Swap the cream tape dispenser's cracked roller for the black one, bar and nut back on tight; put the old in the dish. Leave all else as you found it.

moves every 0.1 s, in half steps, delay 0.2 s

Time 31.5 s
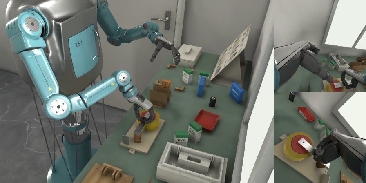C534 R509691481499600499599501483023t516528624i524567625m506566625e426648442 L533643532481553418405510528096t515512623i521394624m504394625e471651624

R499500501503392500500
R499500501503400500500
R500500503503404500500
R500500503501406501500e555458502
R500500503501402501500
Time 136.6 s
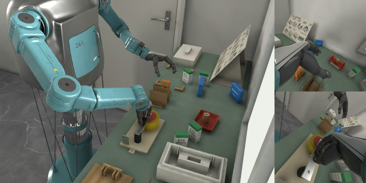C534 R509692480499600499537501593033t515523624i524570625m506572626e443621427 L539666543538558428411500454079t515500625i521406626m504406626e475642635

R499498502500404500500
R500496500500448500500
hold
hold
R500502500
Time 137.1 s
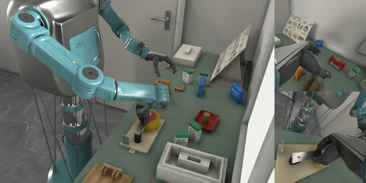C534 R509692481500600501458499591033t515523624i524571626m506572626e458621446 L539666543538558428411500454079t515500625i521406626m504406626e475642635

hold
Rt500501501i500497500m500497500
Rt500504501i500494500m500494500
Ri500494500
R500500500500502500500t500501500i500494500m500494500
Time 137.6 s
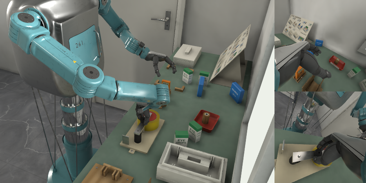C534 R509692481500600500458500591033t515523624i524570626m506571626e458621446 L539666543538558428411500454079t515500625i521406626m504406626e475642635

R500500500i500494500m500494500
Rt500506499i499497499m500498499
R501502498500506500500t501515497i499495498m500496498
R501502498500544500500t502523494i498492497m500493496e470500455
R501502498500588500500t502524493i498489497m500490496
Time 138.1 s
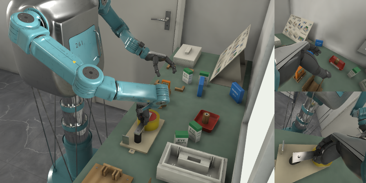C534 R509692481500600500459500591025t515523625i524563626m506564626e458621445 L539666543538558428411500454079t515500625i521406626m504406626e475642635

R498500499500604500500m499489496
R498500499500602500500i498488496
R501502498501594498500m499488495e448486444
R501502498501584498500e461488460
R498500499501574498500
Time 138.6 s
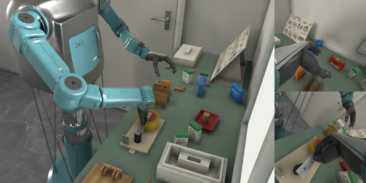C534 R509692481499600499527501596023t515527624i524564626m506566626e444621429 L539666543538558428411500454079t515500625i521406626m504406626e475642635

R498500499500572500500
R498502499500576500500e465538501
R498502499498582499500
R498500499498588499500
R498502499498602499500
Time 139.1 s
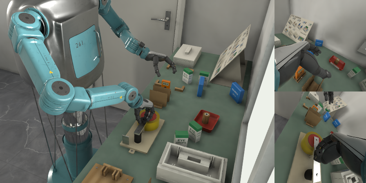C534 R509692481499600500584501555022t515527624i524564625m506565625e435623424 L539666543538558428411500454079t515500625i521406626m504406626e475642635

R500502497498616499500e502570568
R500500497498622499500
R498500499498622499500
R498500499497624500500e541542611
R496500499497612500500
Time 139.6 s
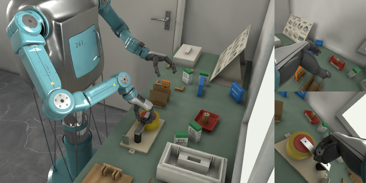C534 R509692481500600501589500454022t515527624i524564625m506566625e435644443 L539666543538558428411500454079t515500625i521406626m504406626e475642635

R494500500497568500500
hold
R494500500499506502500
R496500502499502502500
hold
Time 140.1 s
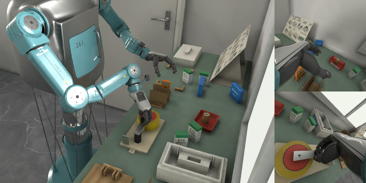C534 R509692481501600500544500410022t516527625i524564626m506565625e441647458 L539666543538558428411500454079t515500625i521406626m504406626e475642635

R500500500500500500500
hold
hold
hold
R497500500t501517495i498490497m500491496
R494500500499498502500t500507499i499496499m500496499
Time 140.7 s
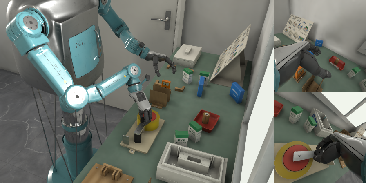C534 R509692481501600500543500410022t516527625i524564625m506565625e441647458 L539666543538558428411500454079t515500625i521406626m504406626e475642635

Rt500499500i500501500m500501500
R497500500499492502500t500499500i500501500m500501500
R497500500499452502500t500498500i500501500m500502500
R498500499500406500500t499498500i500501500m500502500e464480410
R498500499502384501500t499495500i500505500m500504500
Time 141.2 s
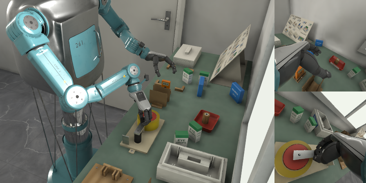C534 R509692481500600499549499413027t516526625i525567626m506568626e440647457 L539666543538558428411500454079t515500625i521406626m504406626e475642635

R497500500502380501500t499497500
R499500502502378501500i499503500e475440404
R500500500502380501500
R501498498502392501500
R501498498503406500500t500501500
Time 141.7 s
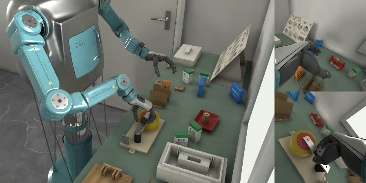C534 R508693481499600499599501512035t515522625i524572626m506572626e431634429 L539666543538558428411500454079t515500625i521406626m504406626e475642635

R497500503504414501500i501496499
R496500505503422503500
R492500509503426503500i503490498
R487500512502424504500i504488498
R482500514502416504500i505487498
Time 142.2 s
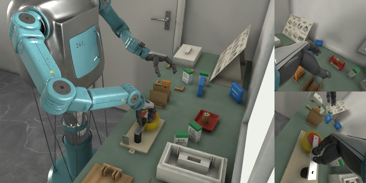C534 R511692479501600499565500576037t515523625i520579626m506572626e439619424 L539666542538558428411500454079t515500625i521406626m504406626e475642634

R477500517503406505500i506485498e539522550
R488498508500400503500i502492498e554518566
R500502503500390503500i500498500e575502590
R504500501500396503500i499503501
R500498503500438503500i499505501m501500500
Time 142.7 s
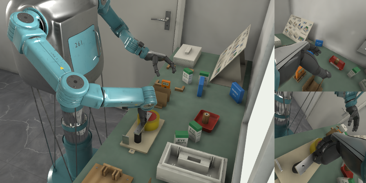C534 R509692480501600499485501599030t515523625i525565624m506571625e452622438 L539666543538558428411500454079t515500625i521406626m504406626e475642635

R496498502499478502500i499504501
hold
R501500498
hold
hold
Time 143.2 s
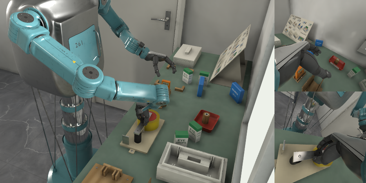C534 R508692481500600500458500591033t515523625i524571626m507571626e458621446 L539666543538558428411500454079t515500625i521406626m504406626e475642634

Rt500506500i500495500m500496500
R500500500500502500500t500507500i500494500m500494500
R500500500i500494500
Rt500501500i500494500m500494500
Rt500510498i500496499m499496499
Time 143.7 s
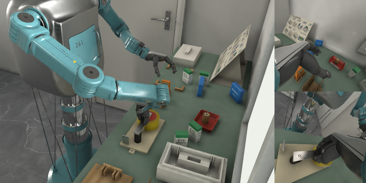C534 R509692481500600500459500591026t515525625i524566626m507567626e458621446 L539666543538558428411500454079t515500625i521406626m504406626e475642635

R500500500500508500500t502526491i498489496m499490495
R500502500500548500500t504540483i497483493m499484492
R500500500500590500500t505542480i497481492m499482491e435510416
R500500500501602498500i497480492m499481491
R500500500501598498500
R500500500500592500500m499480491
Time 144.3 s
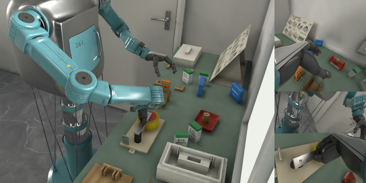C534 R509692481499600499501501600021t515528624i524564625m506566625e447622433 L539666543538558428411500454079t515500625i521406626m504406626e475642635

R500500500501586498500
R499500502501580498500e453520480
R499500502503580500500e444562504
R499500502500586500500e445578521
R500500500500588500500
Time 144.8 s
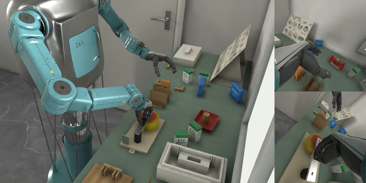C534 R509692481500600500573500569021t514529624i524564625m507566625e433627425 L539666543538558428411500454079t515500625i521406626m504406626e475642635

R501500498500576500500
R500498497500558500500
R500498497498532499500
hold
hold
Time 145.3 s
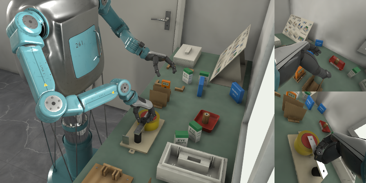C534 R509692481500600501599500512021t513529624i524564625m507567626e427640432 L539666543538558428411500454079t515500625i521406626m504406626e475642635

R500500497499546502500
R500500497499590502500t508539481
R500500497500604500500e518548585
R500500497500598500500t510539481m498478489
R498500496500576500500
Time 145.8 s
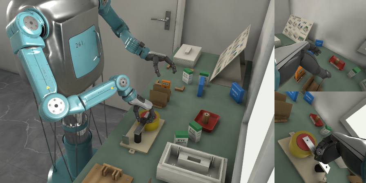C534 R509692481500600500598500479021t512529624i524564625m507567626e428645439 L539666543538558428411500454079t515500625i521406626m504406626e475642635

R497498497499550502500
R497498497499524502500
R495498496499508502500t513539481
R495498496
hold
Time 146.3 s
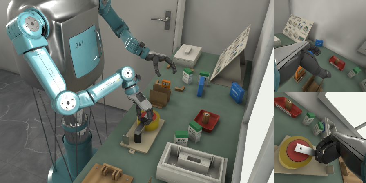C534 R509692481501600500570500429020t510530624i525563625m507567625e432651455 L539666543538558428411500454079t515500625i521406626m504406626e475642635

R498500499500500500500t515539481i496480492
hold
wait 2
R500500500500500500500
Rt516539481
hold
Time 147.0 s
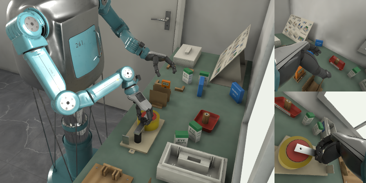C534 R509692481501600500570499428020t511530624i526563625m507567625e432651455 L539666543538558428411500454079t515500625i521406626m504406626e475642635

hold
R500500500500498500500t516538482m499479490
R498498499499486502500t508519494i497491497m499489496
R497498497499474502500t499500500i500501500m499500500
R498498499499474502500t499499500m499501500
R498500499500480500500t499499500i500501500m500502500
R498500499t499499500i500501500m501502500
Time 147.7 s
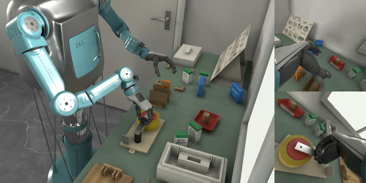C534 R509692481501600500579499439023t512528624i526565625m506567626e431650451 L539666543538558428411500454079t515500625i521406626m504406626e475642635

R498498499502496501500t499498500i500502500m500503500
R500494500t501491500i499509500m500508500
R500488500t502486499i498515499m500513499
R500474500t503484500i498518500m500516500
R500462500t502483500i498517500m500518500
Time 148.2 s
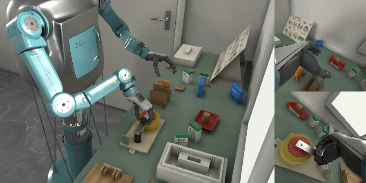C534 R509691481500600500583500444036t512522625i526571625m506574626e430650449 L539666543538558428411500454079t515500625i521406626m504406626e475642635

R500446500t501485500i499514500m500515500
R498436496501502498500m500508500
R489438477509512487500m500502500e487492473
R479452455517522475500
R473470439523528467500
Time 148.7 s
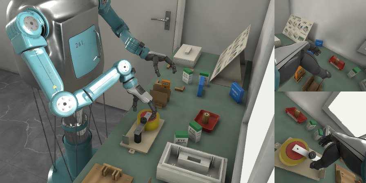C534 R508678480502600501582499443079t515500624i524594625m507595625e431647446 L539666543538558428411500454079t515500625i521406626m504406626e475642635

R472482435525530466500
R470488437525530466500
R470488437524530463500
R470490437524530463500e406494474
R470490437526530464500e411490478
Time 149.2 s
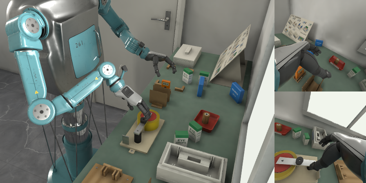C534 R503671466531594516565492425080t515499624i524594625m507595626e413649438 L539666543538558427411500454079t515500625i521406626m504406626e475642635

R472490438526530464500e414490489
R473492439523530464500e419490498
R474492445521528467500
R477494451519526472500
R483496464516520479500
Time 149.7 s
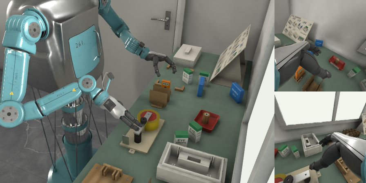C534 R496667448568570522536494407080t515499624i524594625m507594626e385646434 L539666543538558428411500454079t515500625i521406626m504406626e475642635

R489498477510512485500
R495498488504506493500
hold
R500500500500502500500
hold
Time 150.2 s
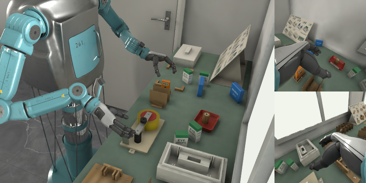C534 R493666441579558519524500403080t515499624i524594625m507594626e379646436 L539666543538558428411500454079t515500625i521406626m504406626e475642635

hold
hold
hold
hold
hold
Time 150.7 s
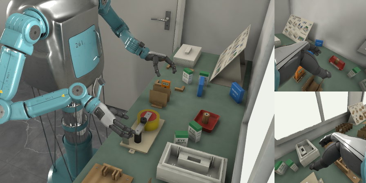C534 R493666441580558519523500403080t515499624i524594625m507594626e379647436 L539666543538558428411500454079t515500625i521406626m504406626e475642635

hold
hold
hold
hold
hold
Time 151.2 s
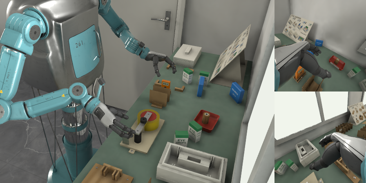C534 R493666441580558519523500403080t515499624i524594625m507594626e379647436 L539666543538558428411500454079t515500625i521406626m504406626e475642635

done
